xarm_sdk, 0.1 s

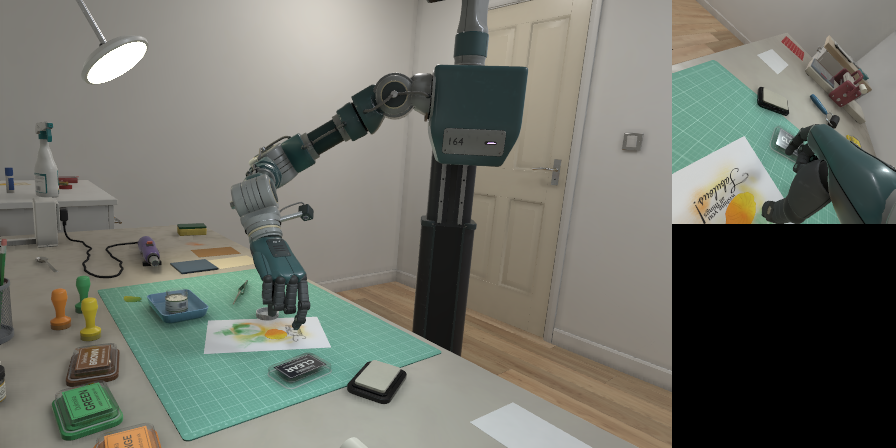R 465 -315 56, 3 -2 -100, 70 71 1, 45, tips 15 4 124, 15 84 119, 6 44 74, -10 40 66, -22 39 59. Camera 1180 -129 361, -97 -14 -18, -16 99 5
arm.set_servo_cartesian([464.5, -315.1, 56.3, 179.6, 2.1, 135.5])
arm.set_gripper_position(399)
arm.move_thumb(14.9, 3.7, 124.5)
arm.move_index(14.7, 83.8, 119.0)
arm.move_middle(6.2, 43.6, 74.5)
arm.move_ring(-9.9, 40.4, 65.8)
arm.move_little(-21.7, 39.5, 59.1)

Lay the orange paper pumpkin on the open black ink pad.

arm.set_servo_cartesian([429.5, -339.3, 43.8, 180.4, -3.6, 132.5])
arm.set_gripper_position(336)
arm.move_thumb(14.9, 11.7, 113.5)
arm.move_index(14.7, 80.8, 111.0)
arm.move_middle(6.5, 43.4, 74.6)
arm.move_ring(-10.1, 40.0, 65.9)
arm.move_little(-21.5, 39.4, 58.4)
